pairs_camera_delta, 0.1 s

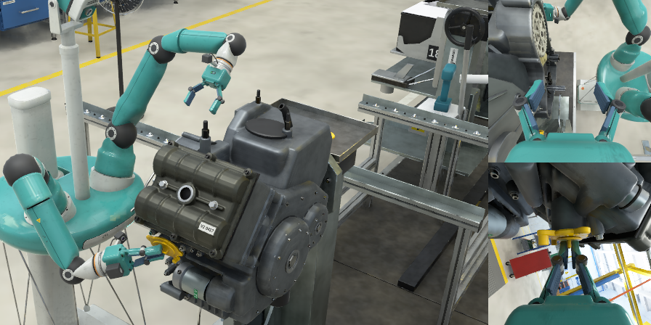R -215 225 1643, 95 -22 -21, -30 -80 -52, 5. L -135 -167 1994, -46 86 -24, -82 -30 49, 86. Camera 2133, 4 -88 -47

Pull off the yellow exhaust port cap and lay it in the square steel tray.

R: position x=-1 y=-1 z=-1 rotation rx=-0.1 ry=+0.1 rz=-0.2 grip=-5 | L: position x=+0 y=+0 z=+0
